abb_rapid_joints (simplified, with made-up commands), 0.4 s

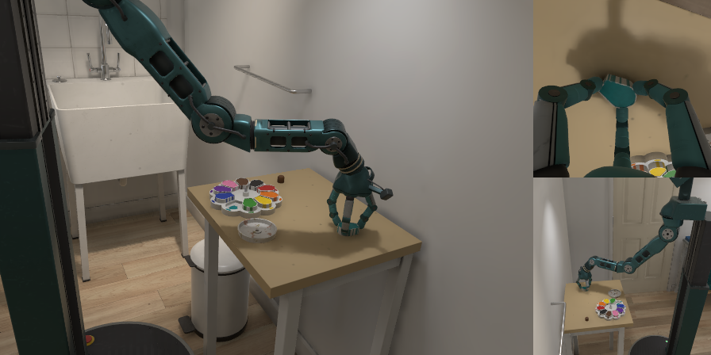R joints 17 33 60 11 -54 162, 608 -148 824, 0 0 -100, -100 5 0, 42, tips 0 -38 153, 22 13 153, -22 13 153. Torso joints 708. Base. Camera 127 -958 1344, 28 87 -41, 96 -28 7
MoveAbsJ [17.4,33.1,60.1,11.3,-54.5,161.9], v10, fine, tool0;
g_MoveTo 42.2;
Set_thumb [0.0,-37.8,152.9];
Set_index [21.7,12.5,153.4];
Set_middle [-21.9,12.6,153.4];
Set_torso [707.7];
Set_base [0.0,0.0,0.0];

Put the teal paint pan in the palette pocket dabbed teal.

MoveAbsJ [17.8,21.0,87.6,15.2,-60.0,156.8], v300, fine, tool0;
g_MoveTo 27.2;
Set_thumb [0.0,-30.9,151.2];
Set_index [6.1,3.8,145.9];
Set_middle [-7.4,3.9,146.5];
